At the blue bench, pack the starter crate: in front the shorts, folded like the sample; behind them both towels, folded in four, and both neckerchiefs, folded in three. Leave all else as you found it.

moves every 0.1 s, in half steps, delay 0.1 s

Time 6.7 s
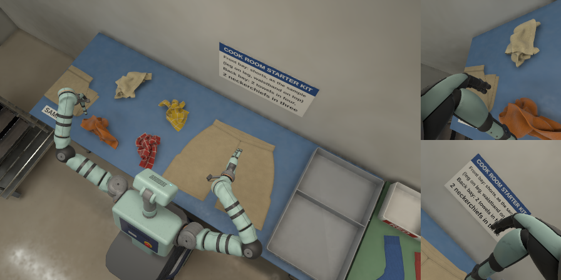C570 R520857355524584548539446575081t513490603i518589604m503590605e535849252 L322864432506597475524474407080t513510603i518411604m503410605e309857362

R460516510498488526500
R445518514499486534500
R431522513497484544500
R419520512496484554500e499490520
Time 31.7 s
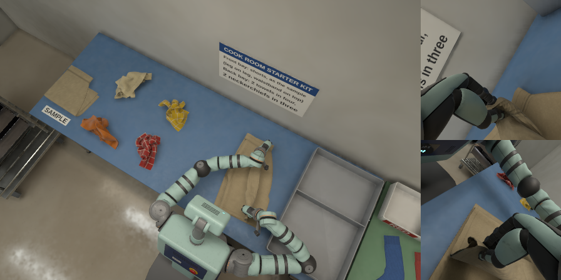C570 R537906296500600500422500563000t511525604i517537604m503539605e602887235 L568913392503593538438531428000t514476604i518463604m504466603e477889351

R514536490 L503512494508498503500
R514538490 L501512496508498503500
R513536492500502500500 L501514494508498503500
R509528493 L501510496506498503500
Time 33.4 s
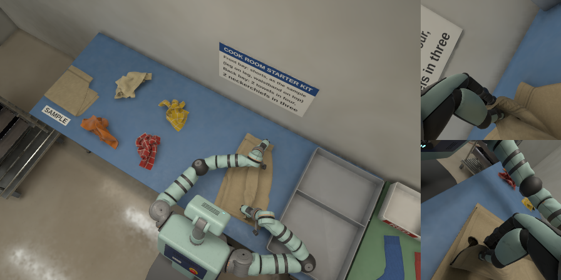C570 R534907298500600500422500562000t511525604i517537604m503539605e602889238 L564912394503592539438532428000t514476604i518463604m504466603e474890354

R465466517500494500500 L472476512492502497500
R465466517 L472478512494502497500
R465466517502496500500 L472476514494502497500
R465466517502496500500 L472476512492502497500
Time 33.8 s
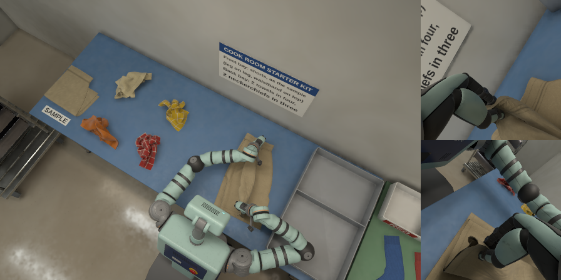C570 R526900302501600500419501559000t511525604i517537604m503539605e600883254 L558907397506594533438529428000t514476604i518463604m504466603e467889359

R465466515500496500500 L474476512493502495500
R463468514500496500500 L474478512495502495500
R463468516500494500500 L472478512494502497500
R465468517 L472478512492502497500e480488511
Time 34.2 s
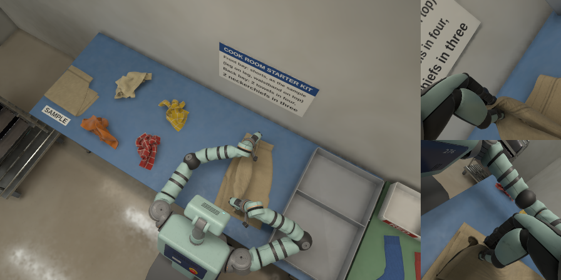C570 R519894305501600500418501557000t511525604i517537604m503539605e597879262 L553903400509595529437528427000t514476604i518463604m504466603e463889361

R465470517502496502500 L474480512494502497500e480488511
R463470514502496502500 L474478510496500499500
R463470516500496500500 L474480510496500499500
R463468516e473486544 L474478512496500497500
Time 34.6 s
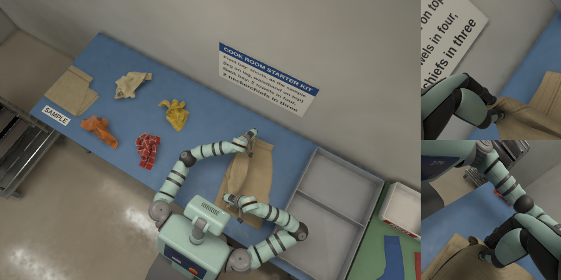C570 R512888309500600500416500554000t511525604i517537604m503539605e592874272 L548900403510596525437525427000t514476604i518463604m504466603e458886364

R463470516502496500500e471486540 L474480512
R463470514e472484536 L474480510498500500500
R463470514500496500500 L474480510496500499500
R463472516 L476480510496498499500
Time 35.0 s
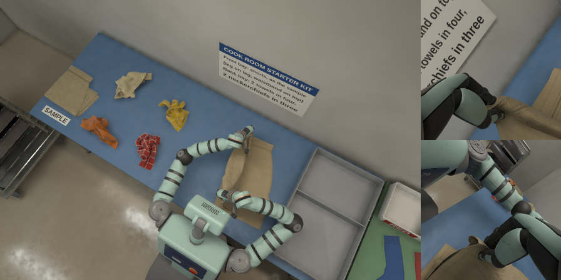C570 R503881313501600500414501551000t511525604i517537604m503539605e584867283 L542895406511597522437524426000t514476604i518463604m504466603e453885366

R463472516502498500500 L476480510496498499500
R461472514502496502500 L474480508
R461472514 L474480510498500498500
R463472516500496500500 L476482510496500497500
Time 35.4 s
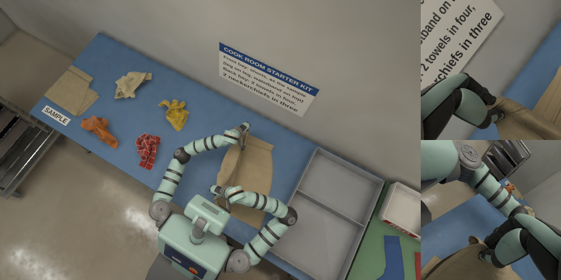C570 R496876317500600500413500549000t511525604i517537604m503539605e578863288 L538892408512597520438523425000t514476604i518463604m504466603e451884367

R463472516 L476482508
R461474516502496500500 L476482508498500500500
R463476514 L476482508496500499500
R476482508 L481486507
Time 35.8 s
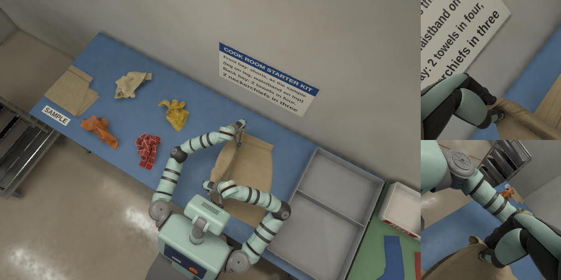C570 R487870321500600500411501546000t511525604i517537604m503539605e570858293 L533889411513598518438522424000t514476604i518463604m504466603e447883368

R488488502 L487488504
L494492499
hold
hold
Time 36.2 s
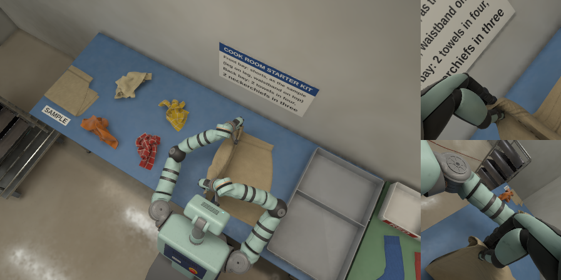C570 R484868323500600500411500546000t511525604i517537604m503539605e567856295 L530887412513598516438521424000t514476604i518463604m504466603e445882369

R500496498500498500500
hold
hold
hold
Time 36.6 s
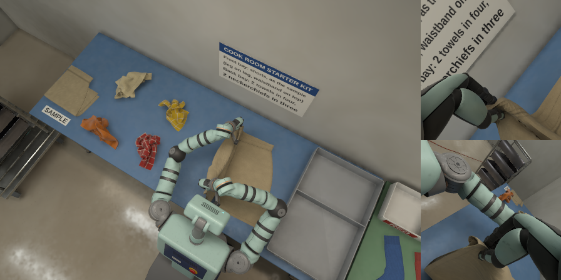C570 R484868323500600500411500545000t511525604i517537604m503539605e567857295 L530887412513598516438521424000t514476604i518463604m504466603e445882369

hold
R501498496 L500496498
hold
R501496496 L501496496
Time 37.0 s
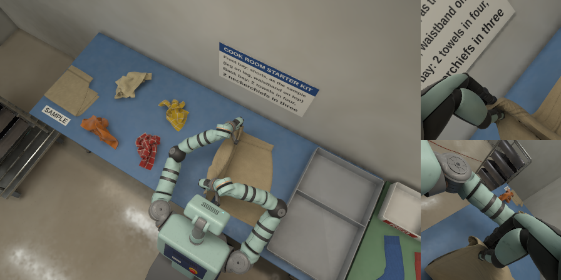C570 R484868323500600500411500545000t511525604i517537604m503539605e567857295 L530887412513598516438521424000t514476604i518463604m504466603e445882369

R501496496 L501496496
hold
hold
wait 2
R507500493 L503496494
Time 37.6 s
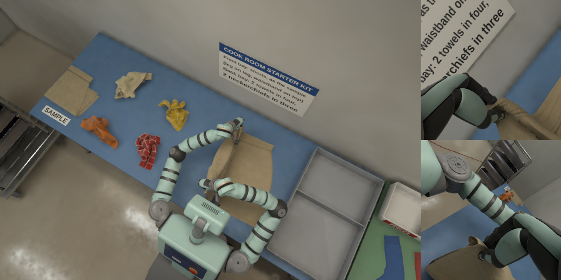C570 R484868322500600500411500545000t511525604i517537604m503539605e567857295 L530887412513598516438521424000t514476604i518463604m504466603e445882369

R516502488 L507496493
R525504484 L514496490
R529506482500498500500 L516496486
R531506481 L518496487
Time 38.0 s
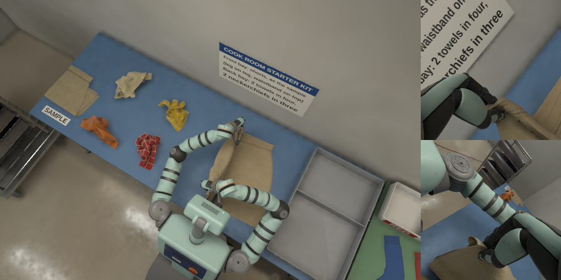C570 R487869321500600500411500545000t511525604i517537604m503539605e570858293 L532887411513598516438521424000t514476604i518463604m504466603e447882368

R533506481 L518496487
R529512480498498500500 L516502486
R527518484 L516508488502498500500
R524522488498498500500e524536490 L516512488504498503500
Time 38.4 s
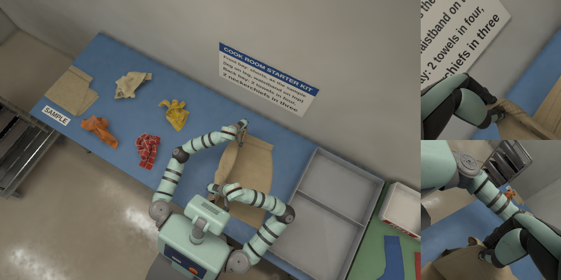C570 R494872317500600500410500544000t511525604i517537604m503539605e577861288 L536888409513598516438521424000t514476604i518463604m504466603e450882367

R525524486496498501500 L516512488506500503500
R525524486496498501500 L514514488506500503500
R525524486 L514514488
R525522486498496500500i496479486 L516514488504500501500
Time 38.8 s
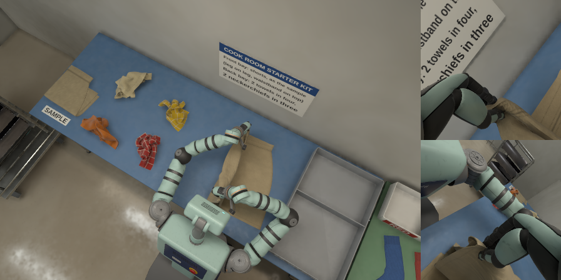C570 R500877314499600498410500543000t511525604i517537604m503539605e582868285 L539891407511597520439522424000t514476604i518463604m504466603e453883366

R522524487496496501500 L516514488506498501500
R522524487496498501500 L514514488506498503500
R525524486 L514514488506500503500
R524524488498498500500 L514512488504500503500
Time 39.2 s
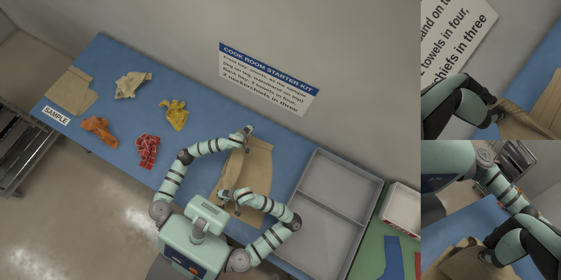C570 R507884311498600495409500541000t511525604i518537604m503539605e588875279 L544896405509597524439524425000t514476604i518463604m504466603e457885365

R522524487496498501500 L516512488504500503500
R522522487496498501500 L516514488506498501500
R525522486496498499500 L514514488506498501500
R525524486496498499500 L514512488504500503500
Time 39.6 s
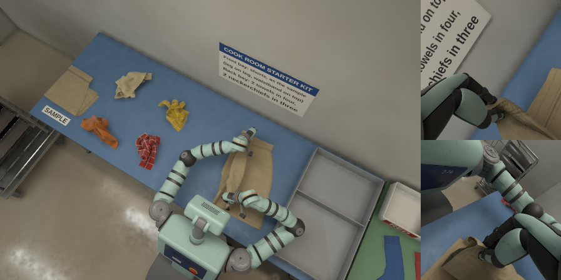C570 R511889309497600493408500540000t512525604i518537604m503539605e591879275 L547899403507596527439526425000t514476604i518463604m504466603e459886364

R522524487498498502500 L514514488504500503500
R522524487498498502500 L514514490506500501500
R524524488496498499500 L516514490504500501500
R522524487496496499500 L514514490504498503500
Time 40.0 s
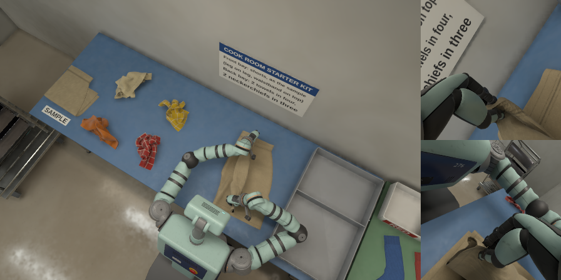C570 R518896306496599491408500539000t512525604i518537604m503539605e596886267 L551903401506595531439527426000t514476604i518463604m504466603e463888361

R522524487e508532475 L514514488506498503500
R522524487498498502500 L514512488
R522522487496498501500 L514512488504500501500
R518518489 L509510491504500503500
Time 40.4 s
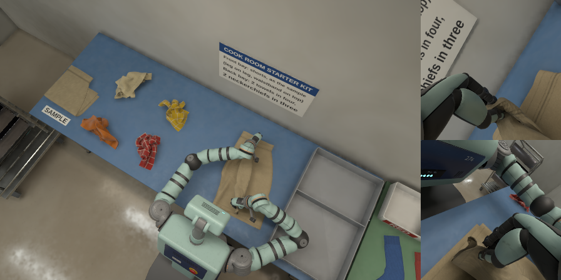C570 R523901304495599489407500537000t512525604i518537604m503539605e597891262 L555906399504594533439528426000t514476604i518463604m504466603e466889360

R511512494 L505506495504500503500
R505504497 L503502494502500500500
hold
L496496499
